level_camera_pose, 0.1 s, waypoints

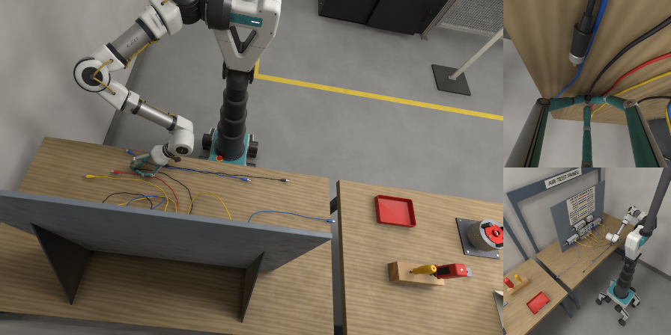R -347 1150 532, -73 68 -9, -19 -32 -93, 13, tips 0 -11 200, 9 8 198, -14 8 199. Base. Camera 1964, 12 89 44, 99 -13 0
R413788383427568491481468407013t500500500i500500500m500500500 B500500500

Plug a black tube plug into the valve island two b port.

R413788383428568490482467407000t500507498i494488496
